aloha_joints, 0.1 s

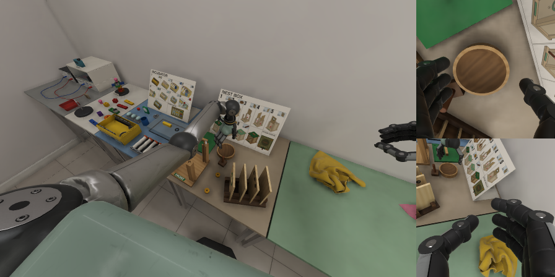R joints 37 87 -20 104 -57 29 134, 562 -380 410, 52 62 -58, 85 -39 35, 17, tips 0 -18 145, 23 16 146, 0 16 146, -23 16 146. L joints 57 -5 -1 34 -68 -92 -147, 681 107 93, -1 1 -100, 77 -64 -1, 92, tips 0 56 145, 23 -54 147, 0 -54 146, -23 -54 147. Torso joints 804. Base. Head 20 48. Camera 129 24 729, 62 22 -75, 34 -94 0
[0.987, -0.084, -0.021, 0.591, -1.188, -1.612, -2.567, 0.73, 0.000, 0.056, 0.145, 0.023, -0.054, 0.147, 0.000, -0.054, 0.146, -0.023, -0.054, 0.147, 0.643, 1.516, -0.343, 1.820, -1.001, 0.497, 2.347, 0.13, 0.000, -0.018, 0.145, 0.023, 0.016, 0.146, 0.000, 0.016, 0.146, -0.023, 0.016, 0.146, 0.804, 0.000, 0.000, 0.000, 0.342, 0.842]

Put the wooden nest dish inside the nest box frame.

[0.966, -0.084, -0.031, 0.608, -1.200, -1.602, -2.563, 0.85, 0.000, 0.065, 0.145, 0.023, -0.063, 0.147, 0.000, -0.063, 0.147, -0.023, -0.063, 0.147, 0.644, 1.516, -0.342, 1.820, -1.002, 0.497, 2.346, 0.14, 0.000, -0.018, 0.145, 0.023, 0.017, 0.146, 0.000, 0.017, 0.146, -0.023, 0.017, 0.146, 0.804, 0.000, 0.000, 0.000, 0.343, 0.842]
